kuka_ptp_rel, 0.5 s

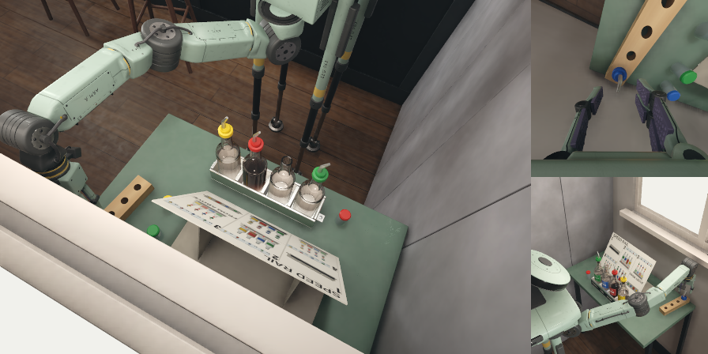R joints 34 107 -94 43 -70 86 161, 940 -112 130, 23 12 -97, -48 88 0, 54. Torso joints 573. Base. Camera 932 362 847, -40 -20 -90, -54 84 5

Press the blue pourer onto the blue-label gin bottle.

PTP_REL {A1 0.17, A2 -4.47, A3 -1.87, A4 2.48, A5 -1.85, A6 -5.19, A7 1.09}
